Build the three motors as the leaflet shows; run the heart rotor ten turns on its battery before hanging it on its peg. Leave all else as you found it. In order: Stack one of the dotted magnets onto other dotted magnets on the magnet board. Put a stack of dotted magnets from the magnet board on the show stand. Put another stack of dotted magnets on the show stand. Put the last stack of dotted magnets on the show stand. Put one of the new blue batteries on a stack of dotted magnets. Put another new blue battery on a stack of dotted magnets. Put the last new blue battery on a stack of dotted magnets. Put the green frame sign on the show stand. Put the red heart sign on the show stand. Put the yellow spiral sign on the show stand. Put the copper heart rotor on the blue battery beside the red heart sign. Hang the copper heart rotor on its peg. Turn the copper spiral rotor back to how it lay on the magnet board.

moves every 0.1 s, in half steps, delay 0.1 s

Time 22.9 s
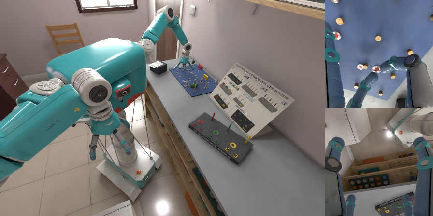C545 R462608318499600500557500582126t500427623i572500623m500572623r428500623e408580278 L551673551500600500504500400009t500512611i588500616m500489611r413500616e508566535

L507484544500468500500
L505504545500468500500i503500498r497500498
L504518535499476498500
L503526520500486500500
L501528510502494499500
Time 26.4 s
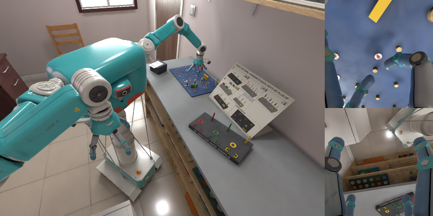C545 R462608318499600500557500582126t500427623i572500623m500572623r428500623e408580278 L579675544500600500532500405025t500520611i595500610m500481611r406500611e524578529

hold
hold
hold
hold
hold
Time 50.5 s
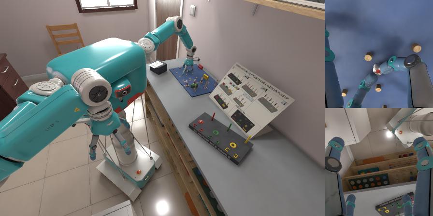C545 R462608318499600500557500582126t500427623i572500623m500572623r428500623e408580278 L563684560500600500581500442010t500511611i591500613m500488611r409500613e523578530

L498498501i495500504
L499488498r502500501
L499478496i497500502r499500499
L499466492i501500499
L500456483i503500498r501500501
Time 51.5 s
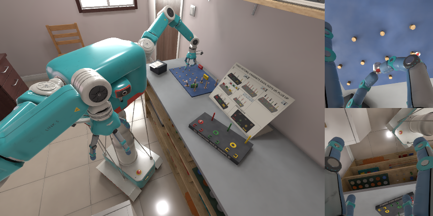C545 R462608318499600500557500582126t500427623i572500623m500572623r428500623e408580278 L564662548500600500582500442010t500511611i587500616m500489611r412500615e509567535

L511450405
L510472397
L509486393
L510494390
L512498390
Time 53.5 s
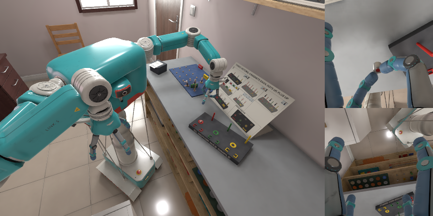C545 R462608318499600500557500582126t500427623i572500623m500572623r428500623e408580278 L577652429500600500581500442009t500511611i586500616m500488612r414500616e550587497

L509498393
L508504391
L509512393
L509530399
L509548410
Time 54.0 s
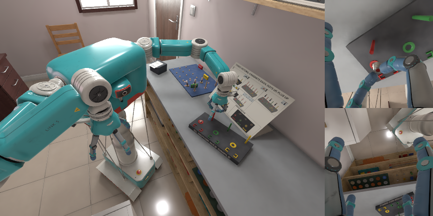C545 R462608318499600500557500582126t500427623i572500623m500572623r428500623e408580278 L580655399500600500581500442009t500511611i586500616m500488612r414500616e556593469

L505562424
L503566442
L501554461
L501536478
L501516491
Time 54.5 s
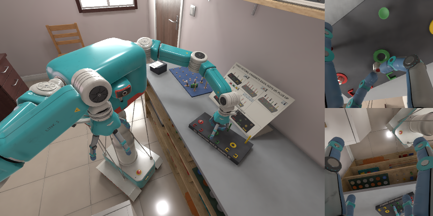C545 R462608318499600500557500582126t500427623i572500623m500572623r428500623e408580278 L582671382500600500581500442009t500511611i586500616m500488612r414500616e552604447

hold
hold
hold
hold
hold
hold
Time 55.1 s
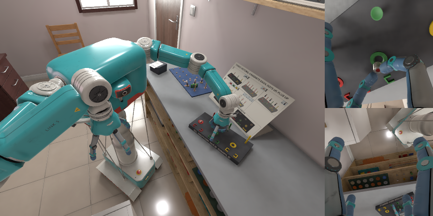C545 R462608318499600500557500582126t500427623i572500623m500572623r428500623e408580278 L582672381500600500581500442009t500511611i586500616m500488612r414500616e552605445

hold
L499504498
L499512498
L497514499
L498512501
L498510501
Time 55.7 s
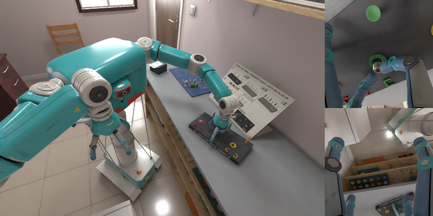C545 R462608318499600500557500582126t500427623i572500623m500572623r428500623e408580278 L582675381500600500581500442009t500511611i586500616m500488612r414500616e551606444

L498508501
hold
hold
hold
Lt500499499m500502498
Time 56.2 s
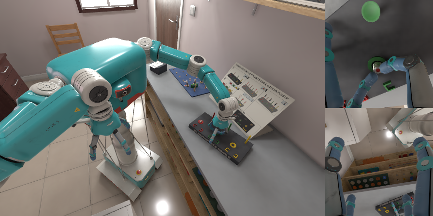C545 R462608318499600500557500582126t500427623i572500623m500572623r428500623e408580278 L582677381500600500581500442009t500511611i586500616m500488612r414500616e551608444

Lt500501500m500501500
Lt500502500m500498500
Lt500503500m500497500
Lt500506500i503500498m500493500r497500498
Li507500496r494500496
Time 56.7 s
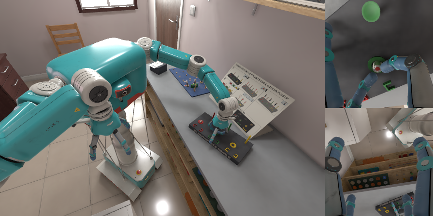C545 R462608318499600500557500582126t500427623i572500623m500572623r428500623e408580278 L582677381500600500581500442013t500514611i586500616m500487612r414500616e551608444

Li507500495m500496500r492500494
Li507500495
Li505500496r495500496
hold
hold
L499478503r499500499
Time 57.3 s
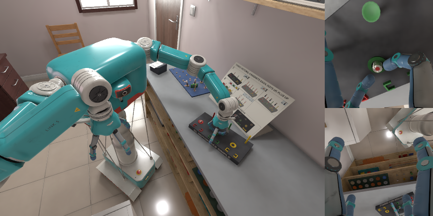C545 R462608318499600500557500582126t500427623i572500623m500572623r428500623e408580278 L582677381500600500581500442023t500518611i596500609m500482612r405500609e551607444

L501456502
L500434500
L498420501
L498412501
L500410500
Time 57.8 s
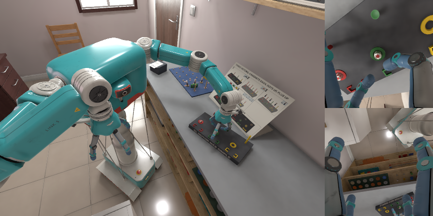C545 R462608318499600500557500582126t500427623i572500623m500572623r428500623e408580278 L582664381500600500581500442023t500518611i596500609m500482612r404500608e552601446

L498428501
L498452501
L498476501
hold
hold
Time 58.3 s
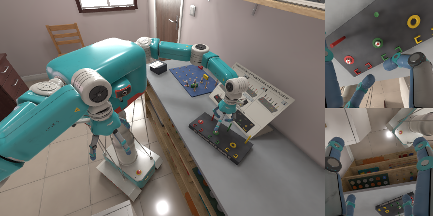C545 R462608318499600500557500582126t500427623i572500623m500572623r428500623e408580278 L582649381500600500581500442023t500518611i596500609m500482612r404500608e553593447

hold
B500500494
B500500484
B500500472
L497496499 B500499461
R496498501 L497496499 B500498452
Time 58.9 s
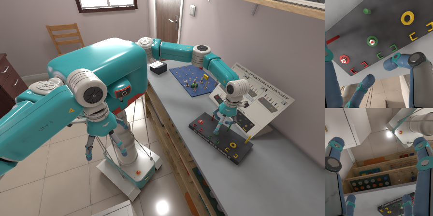C545 R458608317499600500561500579126t500427623i572500623m500572623r428500623e402580280 L581649375500600500579500439023t500518611i596500609m500482612r404500608e555593442

R497498499 B500496444
L499498498 B500494437
B500492432
B500490428
B500487427
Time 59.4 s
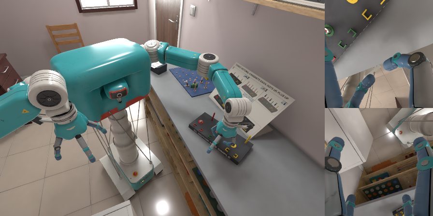C545 R436608315500600500577500564126t500427623i572500623m500572623r428500623e374580291 L569648343500600500563500423023t500518611i596500609m500482612r404500608e558593415

B500484431
R498498501 L498498501 B499481435
B497477439
B496475440
B497472440
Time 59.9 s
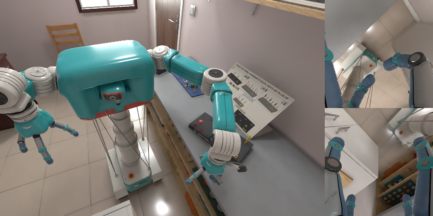C545 R411608317500600501592500540126t500427623i572500623m500572623r428500623e344580311 L547649308500600500539500408023t500518611i596500609m500482612r404500608e556593379

B497470446
B497467457
R503496503 L506496504500500500500 B498466460
B499464469
B500463483
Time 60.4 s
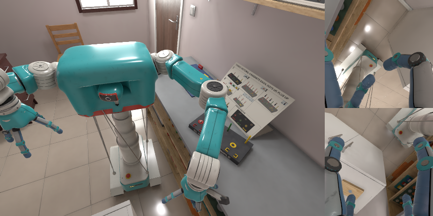C545 R396608323500600501597500523126t500427623i572500623m500572623r428500623e329580330 L528649290500600500522500402023t500518611i596500609m500482612r404500608e549593358

hold
hold
hold
R500498500
L501498502
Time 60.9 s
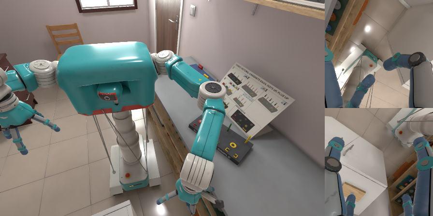C545 R393608325500600501598500521126t500427623i572500623m500572623r428500623e327580333 L525648289500600500520500402023t500518611i596500609m500482612r404500608e548593357

hold
hold
L501498502
hold
hold
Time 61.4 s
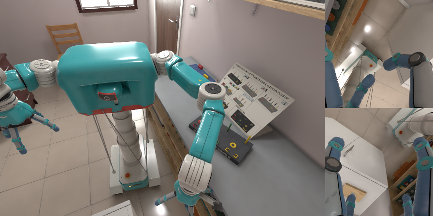C545 R393608325500600501598500520126t500427623i572500623m500572623r428500623e326580334 L524648288500600500519500402023t500518611i596500609m500482612r404500608e548593356

B504500499
B517500496
B535500492
B547500494
B550503502
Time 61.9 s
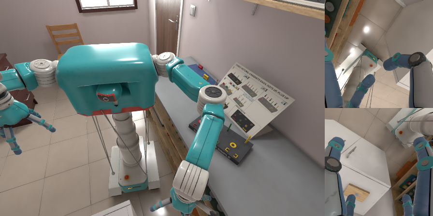C545 R390607322500600500599500516126t500427623i572500623m500572623r428500623e324580331 L519648280500600499515499401023t500518611i596500609m500482612r404500608e546593345

B544503498
B532503496
B516503496
hold
hold
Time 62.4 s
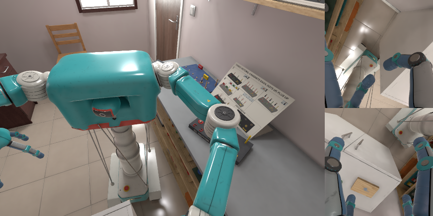C545 R393608301500600501599500516126t500427623i572500623m500572623r428500623e327580313 L522649259500600500515500401023t500518611i596500609m500482612r404500608e549593327

hold
hold
hold
hold
hold
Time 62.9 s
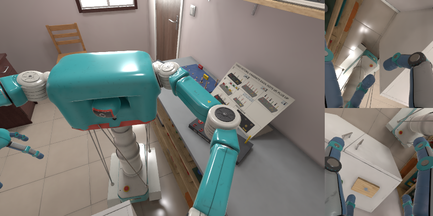C545 R393608301500600501599500516126t500427623i572500623m500572623r428500623e326580313 L522649259500600500515500401023t500518611i596500609m500482612r404500608e549593326

hold
hold
B500500500
B500500505
B500500514
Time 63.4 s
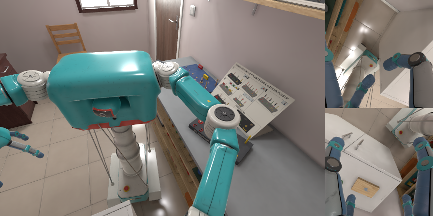C545 R393608302500600501599500516126t500427623i572500623m500572623r428500623e326580313 L522649259500600500515500401023t500518611i596500609m500482612r404500608e549593326

B500500527
L503496503 B501501538
B501502547
R502498499 L503500501 B500504553
R502498499 B500505561
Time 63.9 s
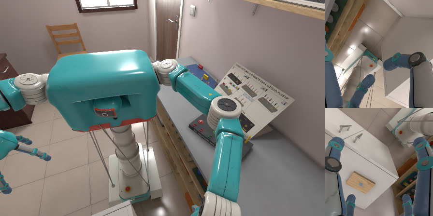C545 R401608297500600500597500526126t500427623i572500623m500572623r428500623e334580301 L535648268500600500525500403023t500518611i596500609m500482612r404500608e554593337

B501508566
B501510569
R502498499 L502498499 B500513571
L501496502 B500515573
B501519573
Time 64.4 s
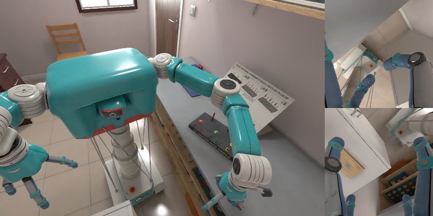C545 R426608288500600501586500550126t500427623i572500623m500572623r428500623e360580274 L562649294500600500549500413023t500518611i596500609m500482612r404500608e563593366

B501521572
B502524570
B503526568
B504529560
B505531552
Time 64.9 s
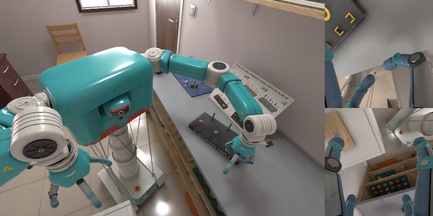C545 R454608286500600500569500572126t500427623i572500623m500572623r428500623e394580255 L583648330500600500571500430023t500518611i596500609m500482612r404500608e564593399

B505533540
R498498501 B505536528
L497496499 B504537521
B503538509
L495496498 B503539504
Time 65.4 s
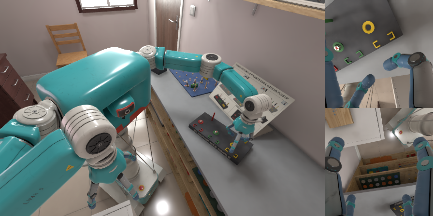C545 R471608287499600500556500583126t500427623i572500623m500572623r428500623e418580247 L591649352500600500582500443023t500518611i596500609m500482612r404500608e561593417

hold
R499498503
hold
hold
hold
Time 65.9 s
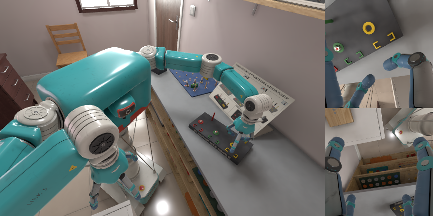C545 R472608287499600500556500583126t500427623i572500623m500572623r428500623e419580246 L591649352500600500582500443023t500518611i596500609m500482612r404500608e561593418

hold
hold
hold
hold
B500500501
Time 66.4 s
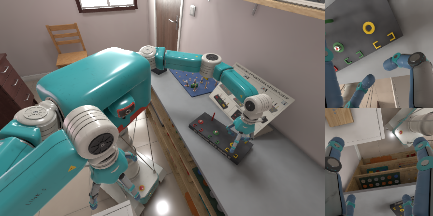C545 R472608287499600500556500583126t500427623i572500623m500572623r428500623e419580246 L591649352500600500582500443023t500518611i596500609m500482612r404500608e561593417

B500500506
B500500513
B500500514
hold
hold
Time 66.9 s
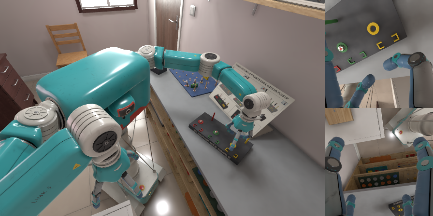C545 R473608288499600500554500584126t500427623i572500623m500572623r428500623e421580246 L591649356500600500584500445023t500518611i596500609m500482612r404500608e559593420

hold
hold
hold
hold
L494498519500492500500t500502500m500498500 B500500500
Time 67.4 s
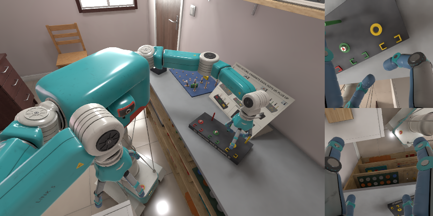C545 R474608288499600500553500585126t500427623i572500623m500572623r428500623e422580246 L592648357500600500584500446023t500518611i596500609m500482612r404500608e559593421

L489496540500484500500t500503500m500497500
L482496564500474500500
L479496578500468500500
L477498586500464500500
L476496589500462500500
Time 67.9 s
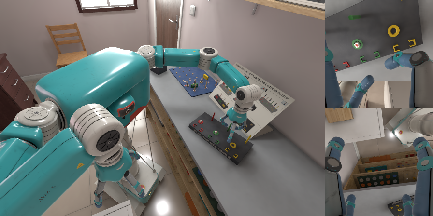C545 R474608288499600500553500585126t500427623i572500623m500572623r428500623e422580246 L588649369500600500592500462028t500521611i596500609m500480612r404500608e561592436

L474498590501462502500
L474498588501464502500
L476496589501464502500
L476496589500462500500
L476496587500462500500
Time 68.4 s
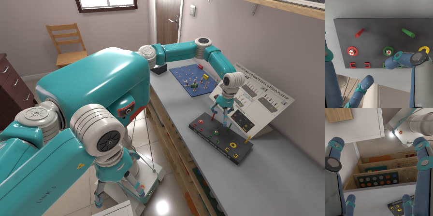C545 R474608288499600500553500585126t500427623i572500623m500572623r428500623e422580246 L582649394500600500600500497029t500521611i596500609m500479612r404500608e558588461

L476498587501464502500
L476498589501464502500
L476498589500464500500
L476496587500464500500
L476496589501462502500
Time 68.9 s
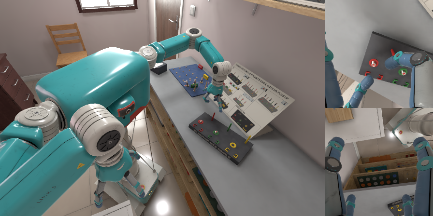C545 R474608288499600500553500585126t500427623i572500623m500572623r428500623e422580246 L575649418501600500595499532029t500521611i596500609m500479612r404500608e547583483

L476498589501462502500
L476498587500464500500
L476498587500464500500
L476498589500464500500
L476498589500464500500
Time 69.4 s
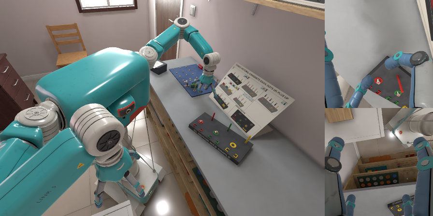C545 R474608288499600500553500585126t500427623i572500623m500572623r428500623e422580246 L568649442500600500578500563029t500521611i596500609m500479612r404500608e529573499

L476496589500462500500
L476496587501462502500
L476498589501464502500e436474518
L476498589500464500500e438478516
L476498587500464500500
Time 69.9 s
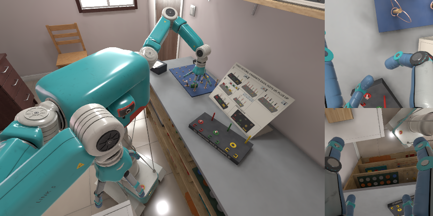C545 R474608288499600500553500585126t500427623i572500623m500572623r428500623e422580246 L561649466500600500550500586029t500521611i596500609m500479612r404500608e510564506

L474506590502462499500
L476516589502464499500
L476534587500464500500
L476554583501466502500
L480568571503470501500e514514504
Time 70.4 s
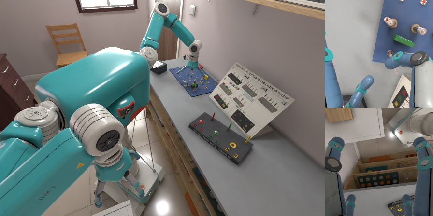C545 R474608288499600500553500585126t500427623i572500623m500572623r428500623e422580246 L555653490500600499517500598029t500521611i596500609m500479612r404500608e498558507

L484570557502476499500
L488556538500484500500
L492536524500492500500
L496516512502496499500
hold
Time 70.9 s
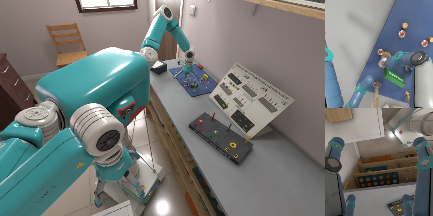C545 R474608288499600500553500585126t500427623i572500623m500572623r428500623e422580246 L551669504500600500498500600029t500521611i596500609m500479612r404500608e503562507

hold
hold
hold
L500498500
L501498497
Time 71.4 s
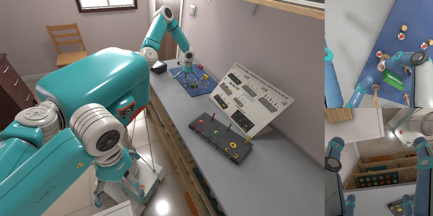C545 R474608288499600500553500585126t500427623i572500623m500572623r428500623e422580246 L551670504500600500497500600029t500521611i596500609m500479612r404500608e504562507

hold
hold
hold
L500512500
L500526500498498501500
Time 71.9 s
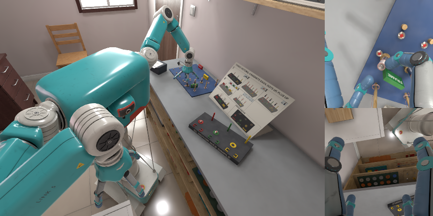C545 R474608288499600500553500585126t500427623i572500623m500572623r428500623e422580246 L551670504500600500497500600029t500521611i596500609m500479612r404500608e504562507

L500532500
L500534500
L498536501
L498534501
L500528500
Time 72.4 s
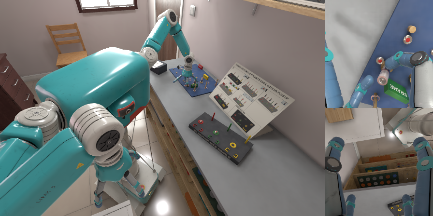C545 R474608288499600500553500585126t500427623i572500623m500572623r428500623e422580246 L551679503499600500496500600029t500521611i596500609m500479612r404500608e511566507

L500522500
L498518501
L498512501
L500506500
hold
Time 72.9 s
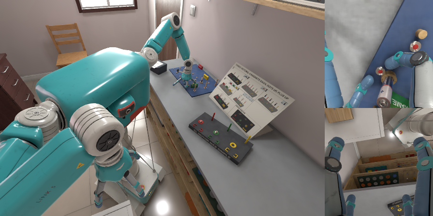C545 R474608288499600500553500585126t500427623i572500623m500572623r428500623e422580246 L551686503499600500496500600029t500521611i596500609m500479612r404500608e515570506

hold
Lm500499500
Lt500495500m500504500
Lt500494500m500505500
hold
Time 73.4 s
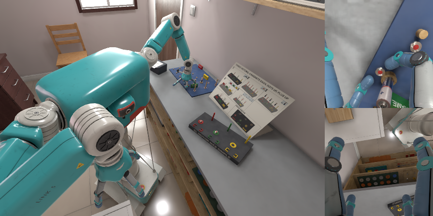C545 R474608288499600500553500585126t500427623i572500623m500572623r428500623e422580246 L551686503500600500496500600027t500520611i596500609m500480611r404500608e516570506

Lt500496500m500505500
Lt500496500m500505500
Lt500496500m500505500
Lt500496500m500505500
Lt500496500m500505500
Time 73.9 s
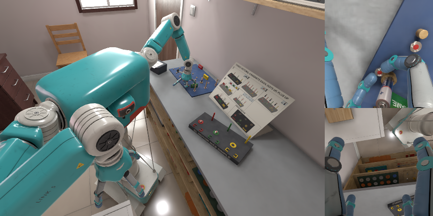C545 R474608288499600500553500585126t500427623i572500623m500572623r428500623e422580246 L551686503500600500496500600012t500512611i596500609m500487611r404500608e516570506

Lt500499499m500502498
Lt500497497i498500502m500506495r502500502
Li496500503r503500503
Lt500496497i495500504m500506496r504500504
Li496500504m500507496r505500504
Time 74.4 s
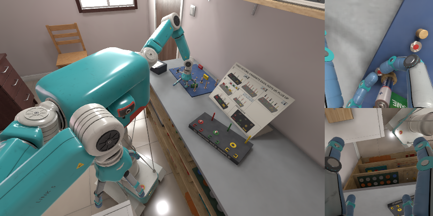C545 R474608288499600500553500585126t500427623i572500623m500572623r428500623e422580246 L551686503500600500496500600010t500511611i595500610m500488611r405500609e516570506

Lt500495497i495500504m500508495r505500504
Lt500494497i495500504m500509495r505500504
Lr505500504
Lt500494496i497500502r505500504
hold
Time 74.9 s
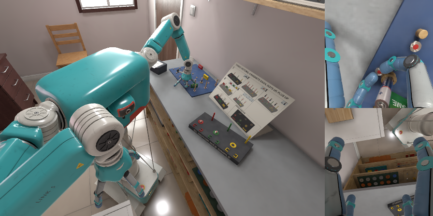C545 R474608288499600500553500585126t500427623i572500623m500572623r428500623e422580246 L551686503500600500496500600010t500511611i587500616m500488611r409500613e516570506

L498500501500500500500m500510494r506500504
hold
hold
hold
Lr506500504
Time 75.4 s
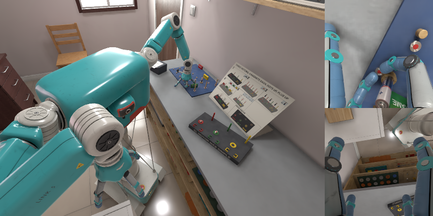C545 R474608288499600500553500585126t500427623i572500623m500572623r428500623e422580246 L551686503501600500496500600009t500511611i583500619m500488611r411500614e515570506

hold
L492494503t500495497m500507495
L485490505t500496498m500507496
L475488509i503500498m500506496r506500504
L469486509t500497497i504500497r503500502
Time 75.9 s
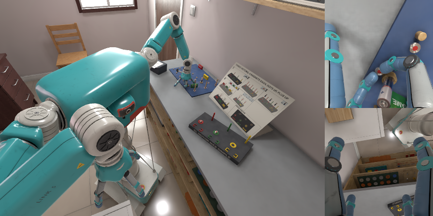C545 R474608288499600500553500585126t500427623i572500623m500572623r428500623e422580246 L550685504500600500496500600009t500511612i583500619m500488612r414500617e514569506

L471478508m500505497
L477468506t500497498i505500497r499500499
L489444504m500504497e449472505
L501426508i505500496e441470506
L518426532i505500497e453480504
